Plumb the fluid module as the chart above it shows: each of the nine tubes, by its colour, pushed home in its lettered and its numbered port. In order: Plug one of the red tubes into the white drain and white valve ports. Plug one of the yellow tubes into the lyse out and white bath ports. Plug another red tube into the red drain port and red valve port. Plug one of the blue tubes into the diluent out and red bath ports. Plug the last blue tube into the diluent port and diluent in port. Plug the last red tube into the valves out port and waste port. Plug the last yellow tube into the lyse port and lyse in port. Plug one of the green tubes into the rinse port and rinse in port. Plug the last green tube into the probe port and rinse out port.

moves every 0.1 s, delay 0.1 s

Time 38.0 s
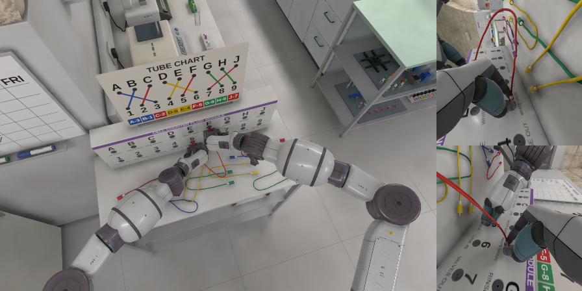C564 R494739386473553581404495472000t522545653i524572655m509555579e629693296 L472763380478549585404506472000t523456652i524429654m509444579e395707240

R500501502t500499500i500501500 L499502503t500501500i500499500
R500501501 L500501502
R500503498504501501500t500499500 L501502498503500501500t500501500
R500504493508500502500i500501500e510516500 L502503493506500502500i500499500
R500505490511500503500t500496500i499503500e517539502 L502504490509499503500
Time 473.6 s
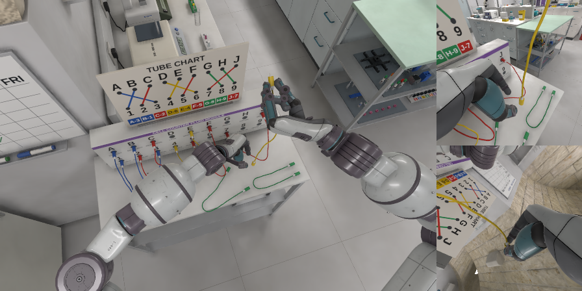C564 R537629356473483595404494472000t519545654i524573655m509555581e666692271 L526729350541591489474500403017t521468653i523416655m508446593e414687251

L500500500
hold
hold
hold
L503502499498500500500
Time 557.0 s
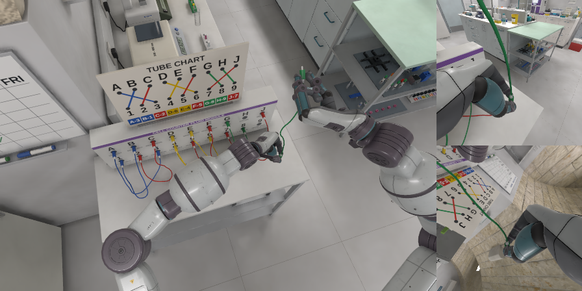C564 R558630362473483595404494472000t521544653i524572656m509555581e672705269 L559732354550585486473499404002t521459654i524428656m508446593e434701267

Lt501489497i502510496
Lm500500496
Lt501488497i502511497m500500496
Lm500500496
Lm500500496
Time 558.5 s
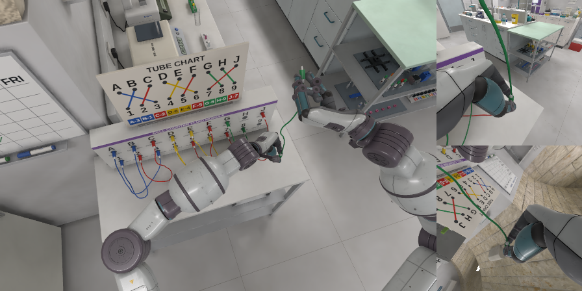C564 R558630362473483595404494472000t521544653i524572656m509555581e672705269 L559732354550585486473499404002t521459654i524427656m508446581e433701267

Lt500501500i500499500
Lt500505500i499495500
Lt501508499i499490499m500500505
Lt501510499i499489499m500500506
Lt500506500i499493500m500500504
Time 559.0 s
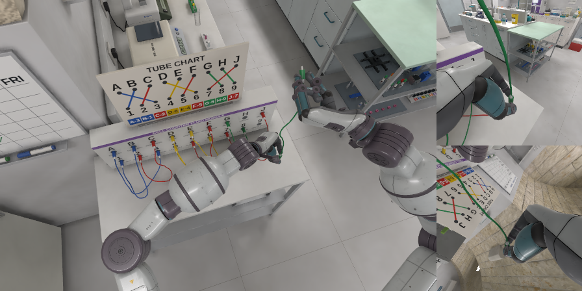C564 R558630362473483595404494472000t521544653i524572656m509555581e672705269 L559732354550585486473499404014t522466653i523418655m509446586e433701267

Lt500502500m500500503
Lm500500503
L498500501t500499500
L495500502m500500503
L490500504m500500503
L484500505
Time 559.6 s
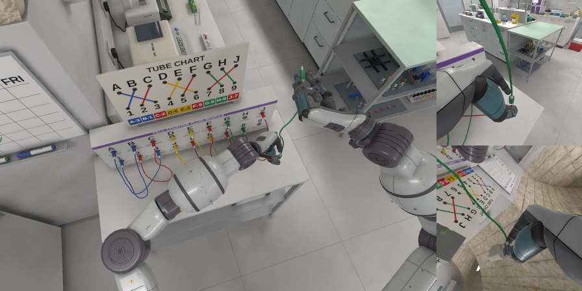C564 R558630362473483595404494472000t521544653i524572656m509555581e672705269 L558732355550585486473499404018t522468653i523415655m509446590e432702267

L484500505m500500502
L488500504
L494500502
Le499496499
hold
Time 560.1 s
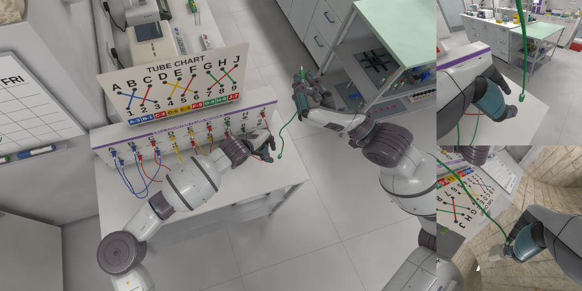C564 R558630362473483595404494472000t521544653i524572656m509555581e672705269 L552732357551585486473499404017t522468653i523415655m509446593e430703266

Rt500507498
hold
L503499499500500501500
L509496499500500504500
L511495499500500505500
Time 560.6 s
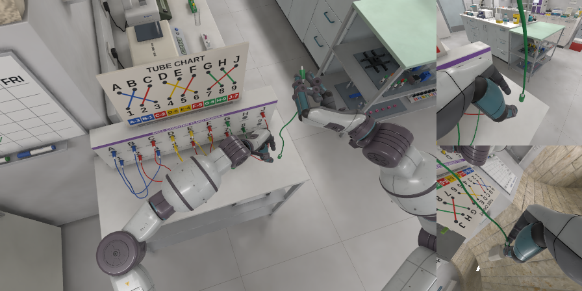C564 R558630362473483595404494472000t521544653i524572656m509555581e672705269 L552732357550585485473499404017t522468653i523415655m509446593e430702265

R501500500
hold
L499500500
hold
hold
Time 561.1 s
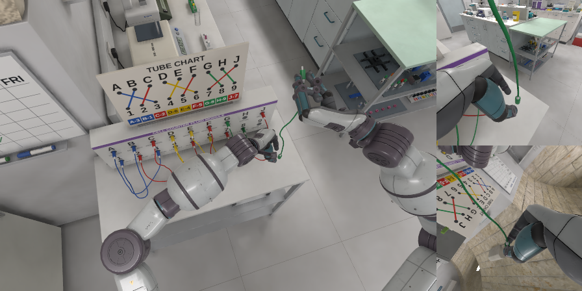C564 R557630362473483595404494472000t521544653i524572656m509555581e672705269 L555731356546587485473498404017t522468653i523415655m509446593e434699266

hold
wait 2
L500500500
hold
hold
L510501497501500499500t500498500i501504499
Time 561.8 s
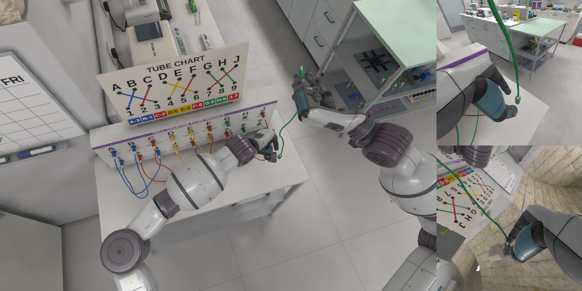C564 R558630362473483595404494472000t521544653i524572656m509555581e672705269 L555731356546587486473498404017t522468653i523415655m509446593e434699267

L517501495501500498500t500495500i501507500
L515502495
Lt499496500i500505500
Lt500496500i501506500
Lt500496500i501506500
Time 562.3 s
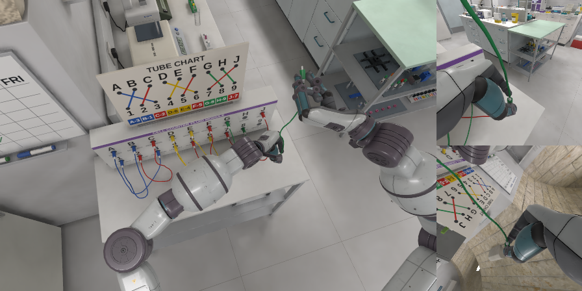C564 R558630362473483595404494472000t521544653i524572656m509555581e672705269 L560732355548587486473499404009t522464653i524422655m509446593e435699267

Lt500496500i501506500
Lt500496500i501506500
Lt500496500i501506500
Lt500498499i500504498
Lt501494498i501507497m500500497
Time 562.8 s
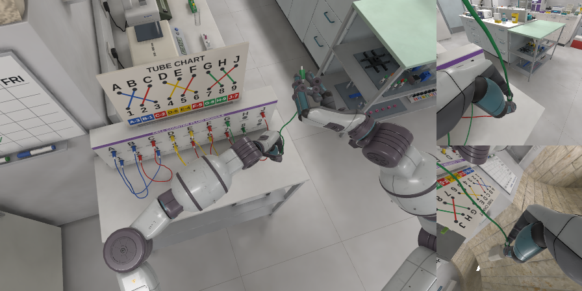C564 R558630362473483595404494472000t521544653i524572656m509555581e672705269 L560731355548587486473499404001t521460654i525429656m509446593e435699267

Lt501489497i501510496m500501496
Lt501489497
Lt501489497m500500496
Li502511496m500500496
R502503500497500500500t501508498i501492498 L498496499502501502500t501487496i502513495m500500496
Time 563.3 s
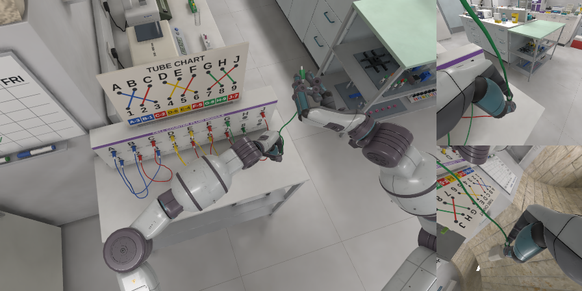C564 R558630362473483595404494472000t521544653i524572656m509555581e672705269 L560731355548587486473499404000t521458653i524430655m509447588e435699267

R507509501492501501500 L492487498506502506500i502514495m500500496
R513516502487503502500m500501499 L485476496511503511500m500500496e494473490
R519523502481504504500 L479467494515504515500t502487496m500500496e492462485
R522528502477505505500 L476462493518505518500e492458482
R524529503475505505500t501509498i501491498m500500499 L475459493519506520500m500499498e492458480
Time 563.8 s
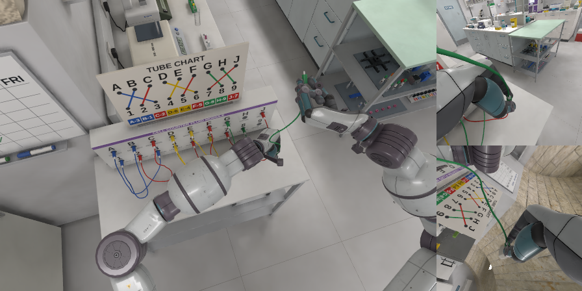C564 R564639363477502597404485478000t521544653i524572656m509556581e675706265 L552722354533595500468511406000t521458653i524430655m509446581e432686262

R522531504475505504500t502510497i502489497 L475460494519506520500e492461479
R520531505475506504500t502512497i502488496m500500499 L476460495519506520500e493464479
R517532504474506504500t502513496i502486495m500500499 L478462495519506520500m500499498e494467479
R514532504474506505500t502514495i502486495 L481461496520506520500e495478485
R512532503474506505500t502516495i503484495 L485460497520506520500e495493493
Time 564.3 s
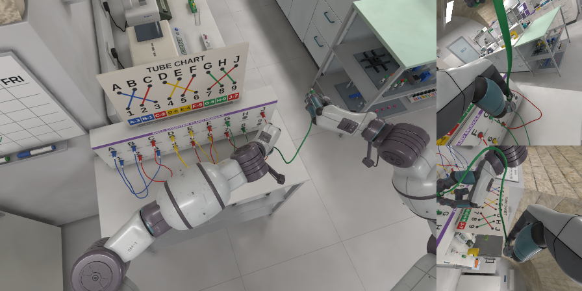C564 R574656364484542589405470497000t521544653i524572656m509556579e677706262 L539701353501595532452528417000t521458653i524430655m509445579e428669252

R509534502473506505500t502514496i502487496 L488461499519506520500e496501498
R506534502473505505500t502512497i502488497 L490462500519505520500e498499498
R502535501473505505500t502513496i502486496 L492461501520505520500e500498499
R499535500473506505500t501512496i502487496 L496460501520506519500e501499500
R496536499473506505500t501507498i501492497m500500499 L499461503519506519500e503502503
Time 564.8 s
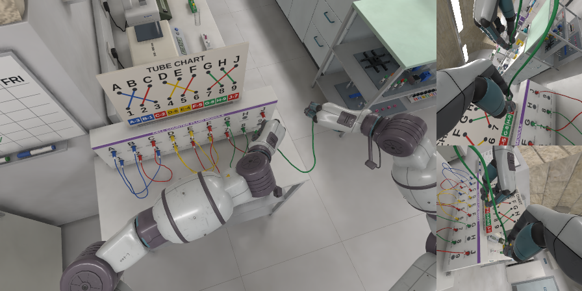C564 R577673364485574566408465519000t521544653i524572656m509556579e676705264 L533682353477577560435534432000t521458653i524430655m509445578e427669251

R493537499472506505500 L502462505519505519500
R490538498472506505500t501508498m500500501 L506462506519505519500e507496502
R487538497473506505500m500500501 L508461507520506519500e508499504
R484538496473505505500 L510463508519506519500
R481539496473505505500 L513462509519506518500e512497505
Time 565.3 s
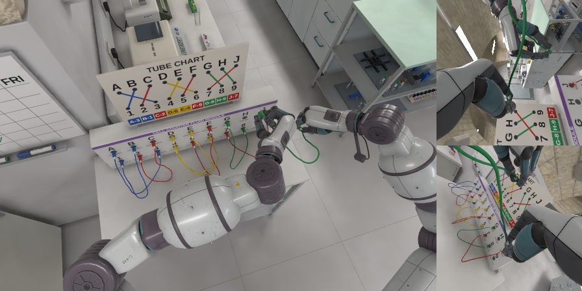C564 R572695361481596522415473546000t521543653i524572656m509556579e671707270 L534658357464538585417528452000t521458653i524430655m509445578e431668252

R478539494473506505500 L517462510519505518500e513501508
R476540493473506505500 L518463512518505518500e514501508
R473541493473505505500 L520464513518505518500e515493503
R474538493475505505500 L519465512517506516500e514489500
R478533493478505504500 L517471510515505514500e512490500
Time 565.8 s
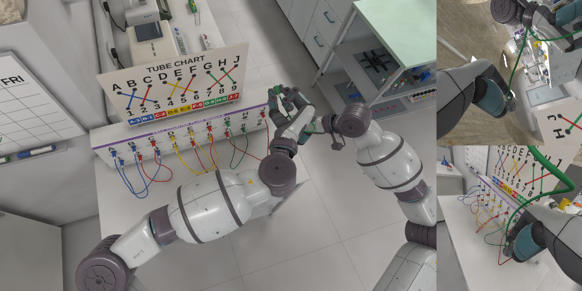C564 R560715356472593478422491562000t521543653i524572656m509556579e665711277 L543637363466498594407512467000t521458653i524430655m509445578e438664254

R485523494484504503500 L511478507511504510500
R493511497 L506489503
R498503499
hold
hold
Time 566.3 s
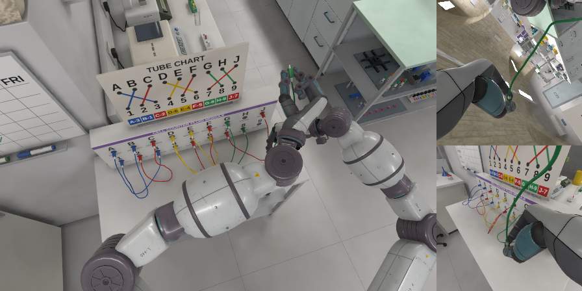C564 R554723353467587462425500566000t521543653i524572656m509556579e663713278 L547629365471483594404505472000t521458653i524430655m509445578e440663254

hold
hold
R500499500 L499501501
hold
hold
hold
